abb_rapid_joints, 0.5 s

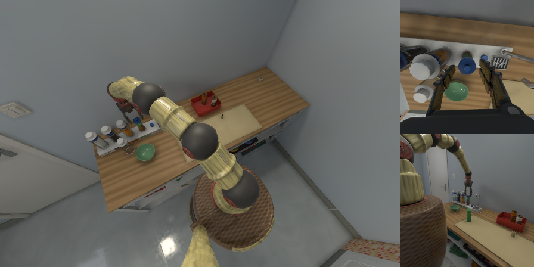R joints -21 55 18 51 0 56 -167, 764 279 187, 0 0 -100, 13 -99 0, 66. Torso joints 402. Base. Camera 40 166 1054, 41 -23 -88, -48 -88 1
MoveAbsJ [-20.8,54.8,18.2,50.9,-0.3,55.5,-166.7], vmax, fine, tool0;
g_MoveTo 66.0;
Set_torso [401.9];
Set_base [0.0,0.0,0.0];

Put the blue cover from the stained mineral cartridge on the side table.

MoveAbsJ [-20.9,55.4,18.4,50.6,-0.4,55.0,-166.6], vmax, fine, tool0;
g_MoveTo 25.9;
Set_base [0.0,-0.1,0.0];
